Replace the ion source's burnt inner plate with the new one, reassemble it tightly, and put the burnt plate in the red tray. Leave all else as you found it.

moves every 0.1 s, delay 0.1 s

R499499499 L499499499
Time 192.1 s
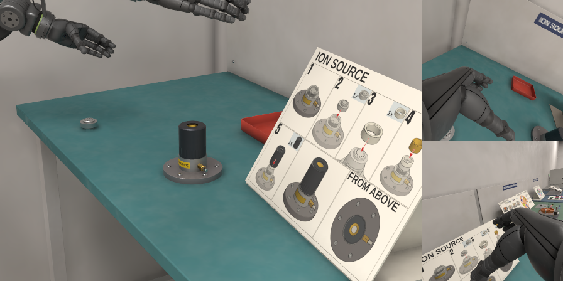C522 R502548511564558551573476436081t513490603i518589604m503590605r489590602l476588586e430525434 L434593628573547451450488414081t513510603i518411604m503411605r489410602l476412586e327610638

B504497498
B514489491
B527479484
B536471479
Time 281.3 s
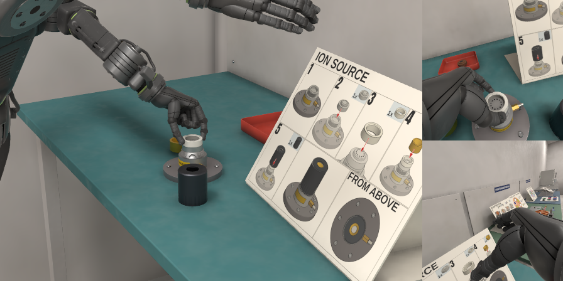C522 R525548493568558545567476430081t513490603i518589604m503590605r489590602l476588586e447524422 L489626573526586455414500450023t512485604i512437605m505462553r491464547l482465543e408570636

Lt501500500i500501500
L499498500t501501500i500499500
L499495500t501501500i500499500
L499484500t500502500i500498500
L498471501t500503500i500497500e495483500
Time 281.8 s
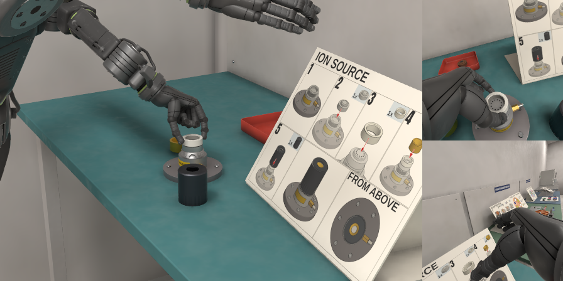C522 R526548493568558545567476430081t513490603i518589604m503590605r489590602l476588586e447524422 L489625573526586455414500450026t513487604i512435605m505462553r491464547l482465543e408570636

L495464511t500508500i500492500m500501503r500501503l500500501e484480504
L491467523499500499500t500509500i500491500m500501506l501502503e471484509
L487485537497500499500i501493500m500501506r500501506l500502504e461498513
L484504547496500498500t500503500m500500505r500501504e454511515
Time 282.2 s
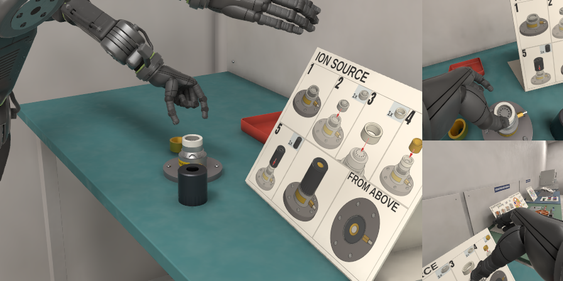C522 R526548493568558545567476430081t513490603i518589604m503590605r489590602l476588586e447524422 L487614579526585454414500450039t512496604i512425605m505464558r492465551l482467546e400565638

L482519553496500498500m500500504r500500503e451516514
L481525554497500498500r500500502l501500501
L482528551497499498500l501500501
L484530545497499498500r500500502l500500501
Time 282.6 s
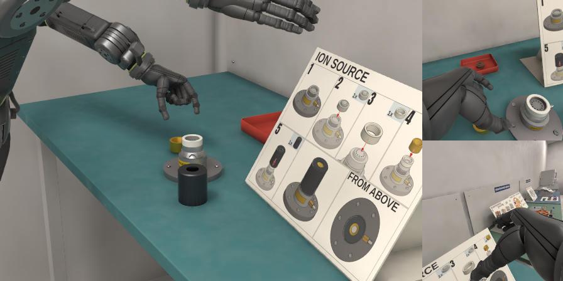C522 R525548493568558545567476430081t513490603i518589604m503590605r489590602l476588586e447525422 L482620595528583451414500450041t512497604i513424605m505464562r492466554l482467548e387569642

L489532530l500500502
L494531516
L497522505r500501501
hold
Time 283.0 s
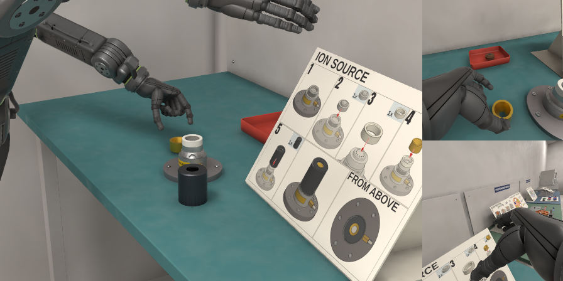C522 R525548493568558545567476430081t513490603i518589604m503590605r489590602l476588586e447525422 L479631605530581449414500449041t512497604i513424605m505464562r492466555l482467550e379574643

L499503499
hold
hold
hold
hold
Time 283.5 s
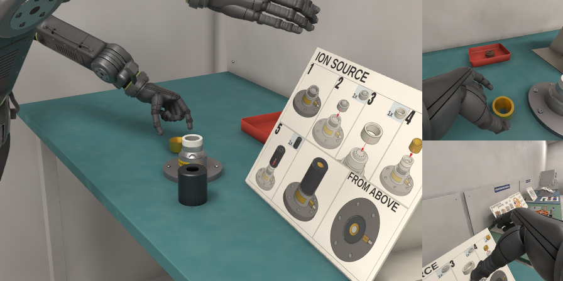C522 R525548493568558545567476430081t513490603i518589604m503590605r489590602l476588586e447525422 L479632605530581449414500449041t512497604i513424605m505464562r492467556l482467550e379576643

hold
L500499499
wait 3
L502507496t500498500i500501500
L505514492t500495500i500505500r500500499
L505519491t500498500i500502500
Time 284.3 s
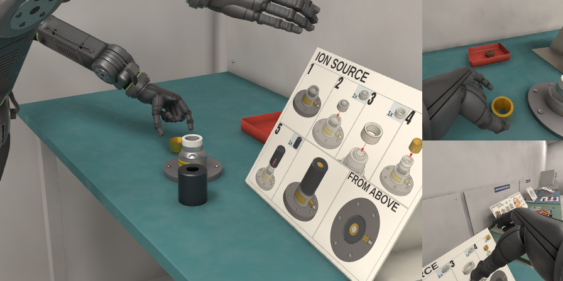C522 R525548493568558545567476430081t513490603i518589604m503590605r489590602l476588586e447525422 L479634604530581449414500449039t512496604i513425605m505464562r492467556l482467550e380576643

L504518494t500498500i500502500
L501512496t500492500i500508500m500500499r500499499l500500499
Lt500499500i500502500m500500501r500499500l501500500
L499501499t500493500i500507500m500500499r500500499l500500499
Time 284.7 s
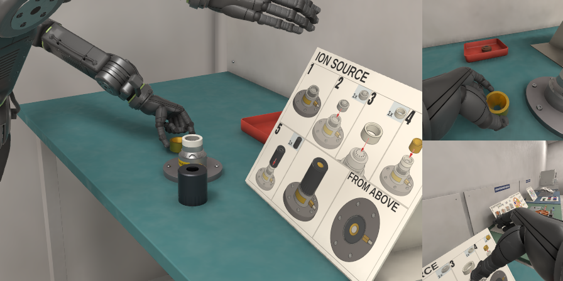C522 R526548493568558545567476430081t513490603i518589604m503590605r489590602l476588586e447525422 L481639602530581449414500449030t512490605i513432606m505464562r492466555l482467549e383579643

Lt500503500i500496500m500500501r500500501l500500501
hold
Lr500500501
Lt500495500i500504500
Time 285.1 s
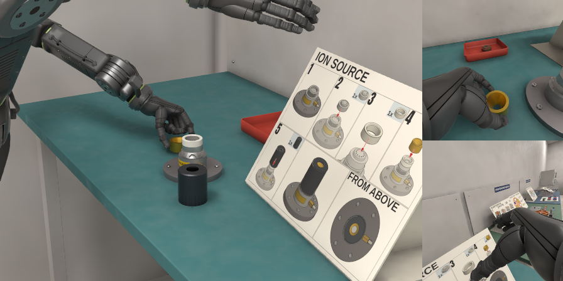C522 R525548493568558545567476430081t513490603i518589604m503590605r489590602l476588586e447525422 L481639602530581449414500449033t512492605i513429606m505464563r492466556l482467550e383579643

Lt500495500i500504500
Lt500495500i500504500
Lt500496500i500505500
Lt500501500i500505500
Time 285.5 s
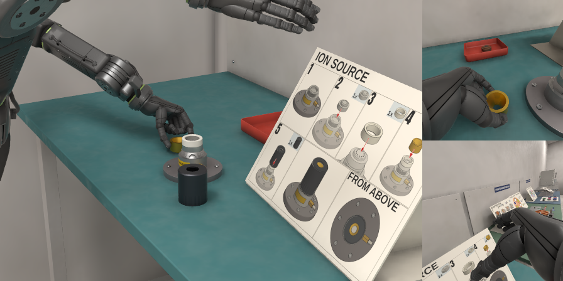C522 R525548493568558545567476430081t513490603i518589604m503590605r489590602l476588586e447525422 L481639602530581449414500449027t512488605i513433606m505464563r492466556l482467550e383579643

Li500505500
Lt500494499i500506499m500500499l500500499
Lt501486498i501512498m500500497r500500497l501500498
hold
L499496500t501486498i501512498m500500497l501500498
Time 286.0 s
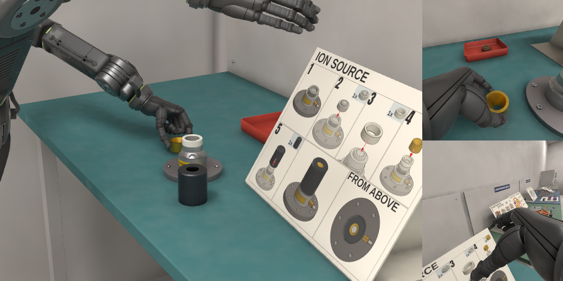C522 R525548493568558545567476430081t513490603i518589604m503590605r489590602l476588586e447525422 L481639602530581449414500449024t512487604i513437605m505464561r492466554l482467549e383579643

L499492500i501513497m500500497r500500498l501500498
L499487499t501486498r500500498
L499485499i502514497m500500497r500500498l500500498
L499488499r500500498l500500498
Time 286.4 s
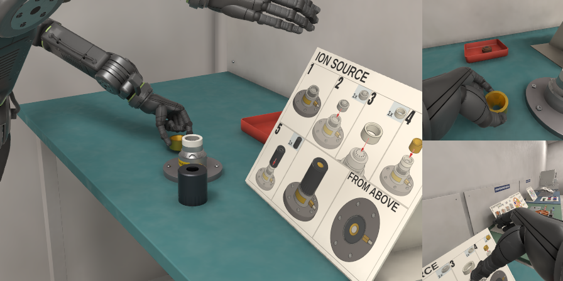C522 R526548493568558545567476430081t513490603i518589604m503590605r489590602l476588586e447525422 L481638602530581449414500449023t512487604i512437605m505463558r492466552l483467547e383578643

Lt501484497i502515497m500500497r500500498l500500498e500494499
Lt502482496i502517496r500500498
Lt502480496i502519496m500500498r500499498l500499499
Lt503478495i503521494m500499498l500499499
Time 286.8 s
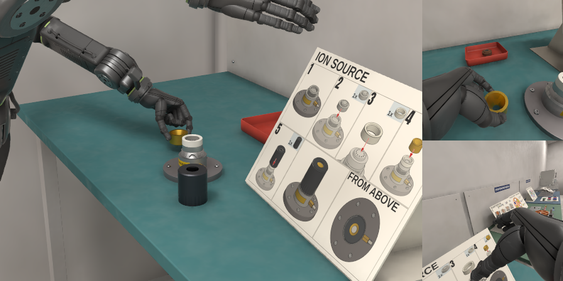C522 R525548493568558545567476430081t513490603i518589604m503590605r489590602l476588586e447525422 L481635602530581449414500449023t512486604i512437605m505463554r492466550l482467545e383576643

L499498500
L499487500r499499499l500499499
L499470499t502478495
L502456490
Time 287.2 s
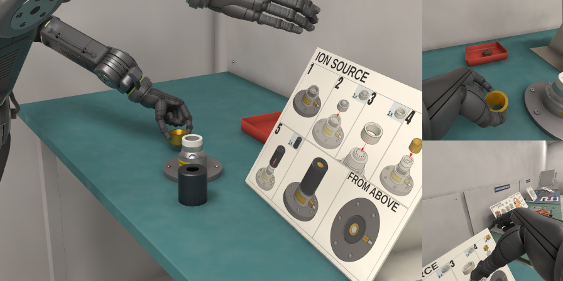C522 R525548493568558545567476430081t513490603i518589604m503590605r489590602l476588586e447525422 L481634602530581449414500449023t512486604i513438605m505462553r492465548l482466544e382576643

L506449477
L511452461e525478495
L514460449500501500500e537477492
L516468443
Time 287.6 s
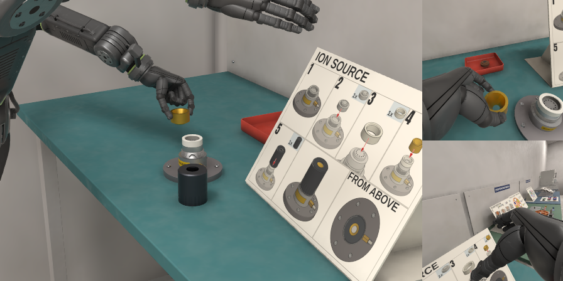C522 R525548493568558545567476430081t513490603i518589604m503590605r489590602l476588586e447524422 L483619596530581449414500449023t512486604i513438605m505462553r491465548l482465543e384570642

L516474442
L513486451
L508503465
L504518481
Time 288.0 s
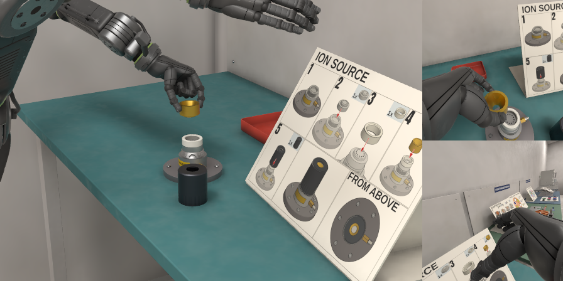C522 R526548493568558545567476430081t513490603i518589604m503590605r489590602l476588586e447524422 L488610578529581450414500449023t512486604i513438605m505462553r491465548l482465543e399564638

L501526492e512511497
L499522498e506510499
hold
hold
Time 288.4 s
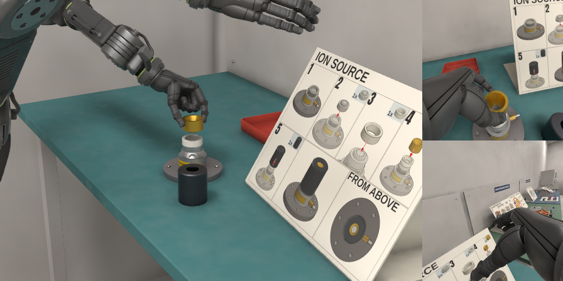C522 R526548493568558545567476430081t513490603i518589604m503590605r489590602l476588586e447525422 L490617573529581449414500450023t512486604i513438605m505462553r491465548l482465543e405567637

hold
hold
Lt504478495r500499499
hold
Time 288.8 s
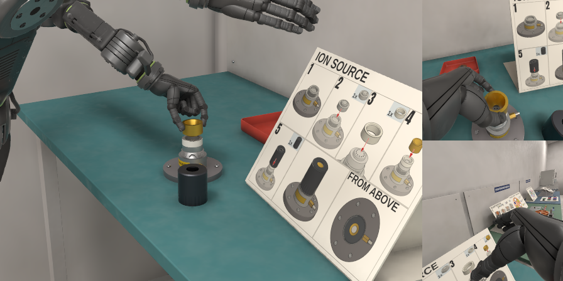C522 R525548493568558545567476430081t513490603i518589604m503590605r489590602l476588586e447525422 L489618573529581449414500450023t512486604i513438605m505462553r491465548l482465543e405568637

L499500500
L499503500
L499507500
L499509500
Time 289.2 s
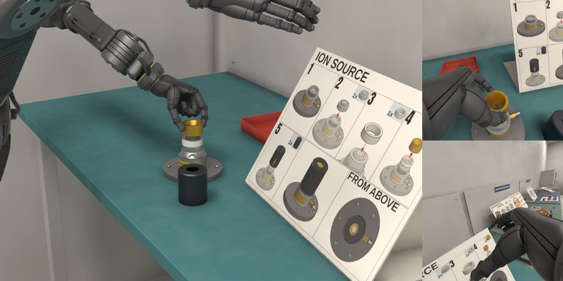C522 R525548493568558545567476430081t513490603i518589604m503590605r489590602l476588586e447525422 L489619573529581449414500450023t513486604i513438605m505462553r491464547l482465543e405568637

L499509500
hold
hold
hold
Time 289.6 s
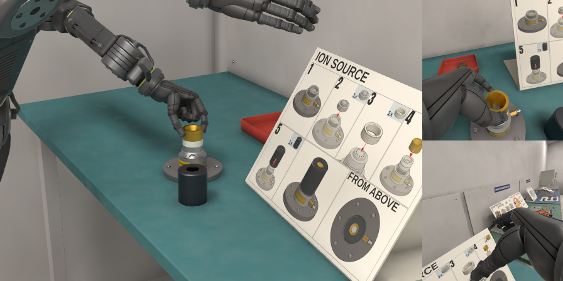C522 R525548493568558545567476430081t513490603i518589604m503590605r489590602l476588586e447525422 L489622573529581449414500450023t514486604i513438605m505462553r491464547l482465543e405570637

Lt500485497i501513497
Lt500497500i500503500
L500499500t500501500i500499500
L500496500t500501500i500499500
L500483499t500502500i500499500
L499469498501501500500t500502500i500498500
L499464491504503501500t500506500i500493500m500501502r500500501l500500501e503474495
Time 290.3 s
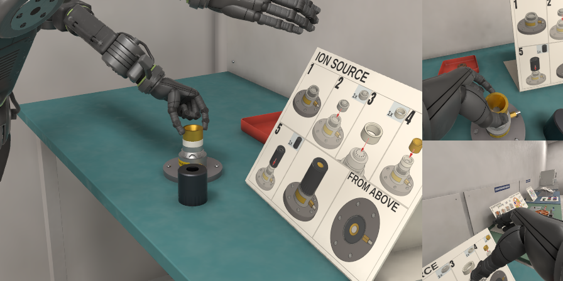C522 R526548493568558545567476430081t513490603i518589604m503590605r489590602l476588586e447525422 L490619573529581449414500450027t514489605i513436605m505462553r491464547l482465543e405569637

L499469483508506502500t500510500i500488500m500500505r500502503l501502502e512472490
L500482474512509504500t499514500i500484500m500500506r500502505l500501504e523473484
L501493469515511505500t499510500m500500505r500501503l500501503e530476479
L501501466517512505500m500500504r500500502e535478474
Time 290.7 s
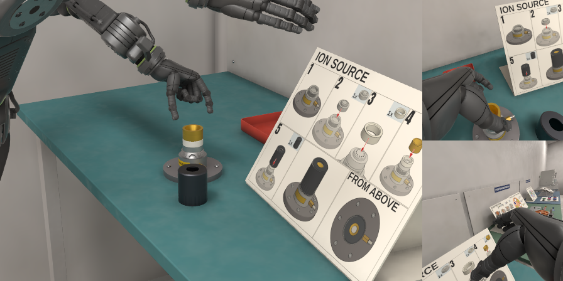C522 R525548493568558545567476430081t513490603i518589604m503590605r489590602l476588586e447524422 L490610567524586455410502456047t513501605i513421606m505463558r491466551l482467546e408561634

L501505465518513505500m500500503r500500502l500500501
L500506464518513505500l500500501
L500507464518513506500m500500502r500500502l501500501
L500507464518513506500r500500502l501500501
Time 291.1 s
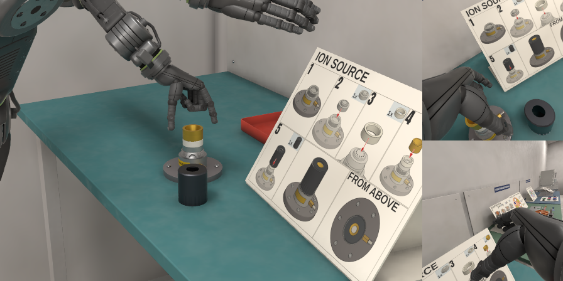C522 R526548493568558545567476430081t513490603i518589604m503590605r489590602l476588586e447524422 L490612556513595472405504470051t513504605i513418605m505463561r491466553l482467548e420554625

L500507464518513506500l500500501
L500507464518513505500r500500502l500500501e530485457
L499510467517512505500r500500501l500500501e527488458
L499517475512509503500e522497467
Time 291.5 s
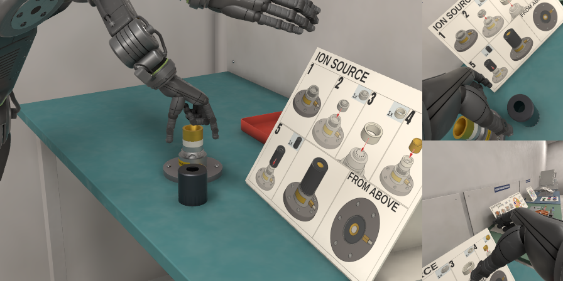C522 R526548493568558545567476430081t513490603i518589604m503590605r489590602l476588586e447524422 L490615545503600491401502486051t513504605i513418605m505463563r492466555l482467549e431549612

L499522485507506502500l500500501
L499518493
hold
L498503500
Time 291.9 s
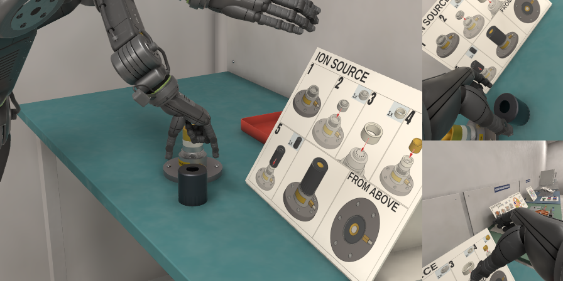C522 R526548493568558545567476430081t513490603i518589604m503590605r489590602l476588586e447524422 L490621540500600500400500493051t513504605i513418605m505463563r492466555l482467550e437549603

hold
hold
hold
hold
hold
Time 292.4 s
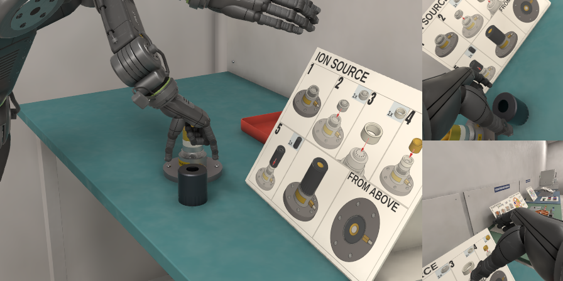C522 R526548493568558545567476430081t513490603i518589604m503590605r489590602l476588586e447524422 L490622540500600500400500493051t513504605i513418605m505463563r492466555l482467550e438550603

L498500502
hold
hold
L499499501
hold
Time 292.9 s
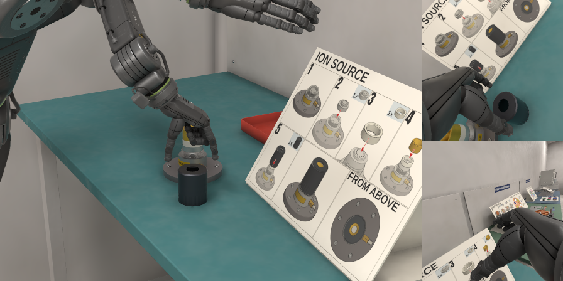C522 R526548493568558545567476430081t513490603i518589604m503590605r489590602l476588586e447524422 L490622540500600500400500493051t513504605i513418605m505463563r492466555l482467550e438550603

hold
L500511500t500497500i500502500
L500522500t500494501i500506501m500500499
L500528501t500499500i500502500m500501500
L500525501t500498500i500503500
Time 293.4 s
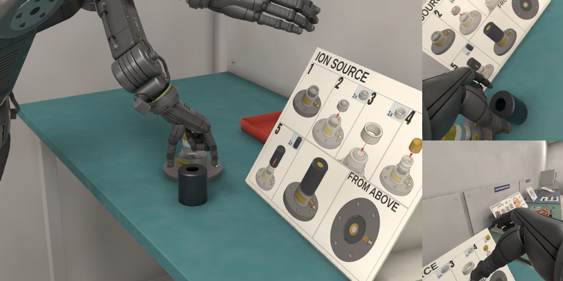C522 R525548493568558545567476430081t513490603i518589604m503590605r489590602l476588586e447524422 L490626540500600500400500493046t513501605i513421606m505463562r492466555l482467550e439552603

L499516501t500490501i500510501m500500498r500500498l501500499
Lt500501500i499500500m500499500r500501500l501500500
Lt500494500i500506500m500500499r500500499l500500499
Lt500504499i500494499m500500501r500500501l500500501
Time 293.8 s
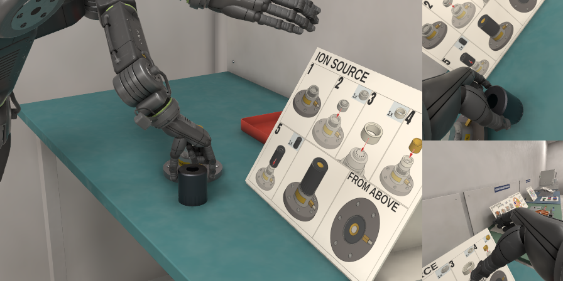C522 R526548493568558545567476430081t513490603i518589604m503590605r489590602l476588586e447524422 L490632540500600500400500493040t513498606i513426606m505463562r492467555l482467550e440556603

hold
hold
Lt500498500i500503500
Lt500497500i500504500
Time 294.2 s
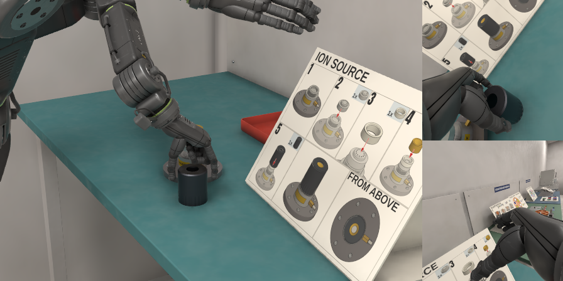C522 R526548493568558545567476430081t513490603i518589604m503590605r489590602l476588586e447524422 L490632540500600500400500493045t513500605i513421606m505463562r492466556l482467550e440556603

Li500504500
Lt500497500i500503500
Li500504500
Lt500498500i500504500
Lt500501500i500504500
Li500500499
Lt500492500i500508500m500500499r500500499l500500499
Lt501483499i501517498m500500497r500500497l500500498
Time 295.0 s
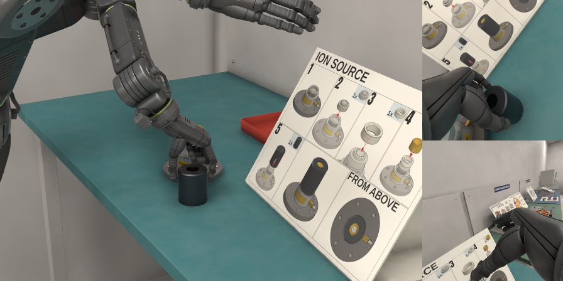C522 R526548493568558545567476430081t513490603i518589604m503590605r489590602l476588586e447524422 L490632540500600500400500493037t513496605i513429605m505463562r492466556l482467550e440556603

Lt501477498i502522497l501500498
Lm500500497l501500498
L499497500t501476497i502524496m500500497r500500498l501500498
L499492501r500500498e498493499
